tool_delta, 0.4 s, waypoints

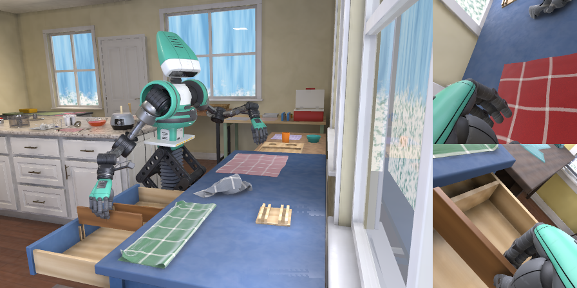R -430 508 1159, 4 100 1, -2 1 -100, 4, tips 14 38 124, 17 58 125, 3 55 125, -12 50 119, -27 53 109. L 226 371 1846, 0 100 1, -27 -1 96, 32, tips 15 -23 124, 21 -70 125, 4 -70 125, -13 -71 122, -28 -73 110. Base. Camera 1329, -1 20 98, 100 3 0

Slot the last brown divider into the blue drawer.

R498501523500500501496t503534481i503477490m501492496r501495498l500499500 L501500500500500500501t500500500i500500500m500500500l500500500 B500500500
